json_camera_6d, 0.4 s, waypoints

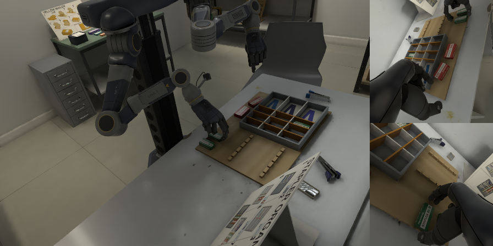R 113 33 927, 16 78 61, 71 33 -62, 67, tips 15 6 125, 24 88 126, 6 88 125, -10 40 66, -21 39 60. L 293 -246 1082, 16 78 61, -2 -61 79, 24, tips 15 -20 124, 15 -75 126, 6 -43 75, -10 -40 66, -21 -39 60. Base. Camera 1397, -16 -78 -61
{"right": {"position": [0.113, 0.033, 0.927], "rotation": [0.683, -0.535, 0.497, 0.712, 0.334, -0.618], "gripper": 0.067, "thumb": [0.015, 0.006, 0.125], "index": [0.024, 0.088, 0.126], "middle": [0.006, 0.088, 0.125], "ring": [-0.010, 0.040, 0.066], "little": [-0.021, 0.039, 0.060]}, "left": {"position": [0.293, -0.246, 1.082], "rotation": [-0.987, 0.142, 0.080, -0.024, -0.614, 0.789], "gripper": 0.024, "thumb": [0.015, -0.020, 0.124], "index": [0.015, -0.075, 0.126], "middle": [0.006, -0.043, 0.075], "ring": [-0.010, -0.040, 0.066], "little": [-0.021, -0.039, 0.060]}, "base": [0.000, 0.000, 0.000]}

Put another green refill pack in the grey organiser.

{"right": {"position": [0.115, 0.043, 0.936], "rotation": [0.684, -0.531, 0.501, 0.713, 0.339, -0.614], "gripper": 0.067, "thumb": [0.015, 0.006, 0.125], "index": [0.024, 0.088, 0.126], "middle": [0.006, 0.089, 0.125], "ring": [-0.010, 0.040, 0.066], "little": [-0.021, 0.039, 0.060]}, "left": {"position": [0.293, -0.246, 1.082], "rotation": [-0.987, 0.141, 0.080, -0.024, -0.614, 0.789], "gripper": 0.024, "thumb": [0.015, -0.020, 0.124], "index": [0.015, -0.075, 0.125], "middle": [0.006, -0.043, 0.074], "ring": [-0.010, -0.040, 0.067], "little": [-0.021, -0.039, 0.060]}, "base": [0.000, 0.000, 0.000]}
